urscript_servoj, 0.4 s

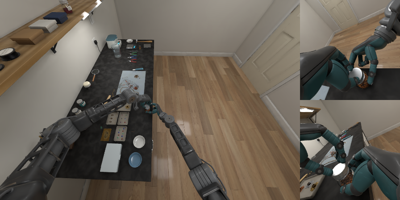R joints 32 -1 -43 44 107 -18 -18, 623 126 27, 0 91 -42, 100 1 2, 41, tips 16 12 125, 24 69 126, 7 69 125, -10 43 56. L joints 49 36 -64 80 64 -46 -9, 621 142 75, 3 -1 -100, -71 70 -3, 22, tips 25 -30 123, 19 -69 125, 4 -64 124, -12 -64 122. Torso joints 459. Base. Head 13 57. Camera 230 17 771, 54 13 -83, 23 -97 0
servoj([0.5669, -0.0252, -0.7524, 0.7741, 1.8687, -0.3112, -0.3084]) # right
rq_move(145) # right
set_thumb([0.016, 0.012, 0.125]) # right
set_index([0.024, 0.069, 0.126]) # right
set_middle([0.007, 0.069, 0.125]) # right
set_ring([-0.010, 0.043, 0.056]) # right
servoj([0.8527, 0.6342, -1.1123, 1.3970, 1.1096, -0.7966, -0.1585]) # left
rq_move(198) # left
set_thumb([0.025, -0.030, 0.123]) # left
set_index([0.019, -0.069, 0.125]) # left
set_middle([0.004, -0.064, 0.124]) # left
set_ring([-0.012, -0.064, 0.122]) # left
set_torso([0.459])
set_base([0.000, 0.000, 0.0000])
set_head([0.2315, 0.9888])

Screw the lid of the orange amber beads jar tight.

servoj([0.5623, -0.0116, -0.7707, 0.7936, 1.8604, -0.3097, -0.2814]) # right
rq_move(185) # right
set_thumb([0.019, 0.059, 0.110]) # right
set_index([0.021, 0.046, 0.118]) # right
set_middle([0.006, 0.047, 0.117]) # right
servoj([0.8475, 0.6083, -1.1276, 1.3226, 1.2554, -0.8128, -0.4119]) # left
rq_move(239) # left
set_thumb([0.020, -0.059, 0.110]) # left
set_index([0.021, -0.050, 0.119]) # left
set_middle([0.004, -0.056, 0.121]) # left
set_torso([0.458])
set_base([0.000, 0.000, -0.0005])
